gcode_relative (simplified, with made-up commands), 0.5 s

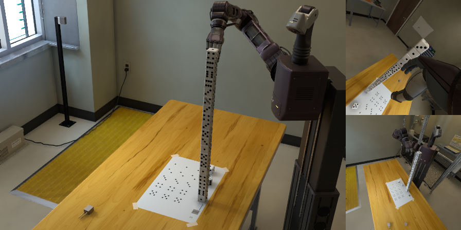R 345 -133 635, 2 8 -100, 32 94 8, 56, tips 13 5 104, 20 74 106, 5 74 106, -8 34 56, -18 33 50. Base. Camera 661 1537 1261, -7 -88 -47, -100 7 2

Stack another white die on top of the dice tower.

G91 G1 X0.3 Y-0.3 Z-120.3 A2.3 B-0.7 C3.8 S56.4
